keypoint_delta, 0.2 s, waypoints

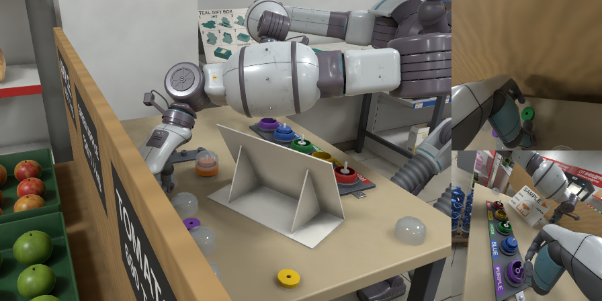R 127 407 1150, -3 99 -10, -27 -10 -96, 0, tips 24 46 133, 28 67 135, 9 56 79. L -144 463 716, -2 100 -4, 43 5 90, 27, tips 24 -25 133, 25 -91 135, 9 -55 92. Base. Camera 477, 1 43 90, 100 -1 0

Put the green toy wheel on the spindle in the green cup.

R499514500t501504498i501496498m500500500 L500510500498500496502500504t500501500i500500500m500500499 B500500500
